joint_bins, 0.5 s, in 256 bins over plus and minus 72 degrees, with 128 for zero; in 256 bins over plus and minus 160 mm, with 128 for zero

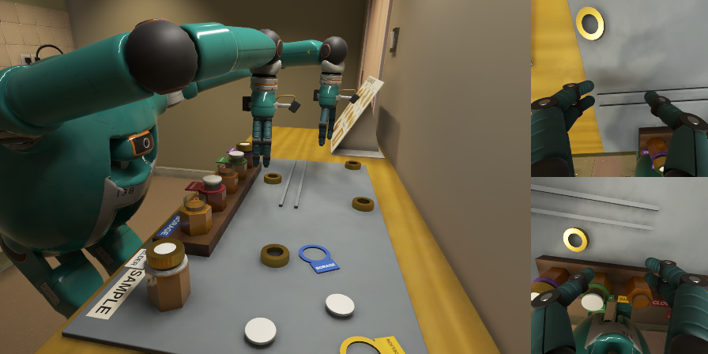R joints 131 33 -76 89 -73 93 -22, 452 63 111, -1 -1 -100, 29 -96 0, 68, tips 0 -43 146, 12 42 147, -12 42 147. L joints 123 75 -83 83 -74 95 -56, 571 299 110, -2 0 -100, -2 -100 0, 68, tips 0 43 145, 12 -42 147, -12 -42 147. Torso joints 376. Base. Camera 664 -628 330, -26 90 -36, 96 29 2

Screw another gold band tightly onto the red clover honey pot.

128 100 124 98 122 124 124 139 128 128 128 128 128 128 128 128 128 121 106 124 75 124 125 148 139 128 128 128 128 128 128 128 128 128 128 128 128 128
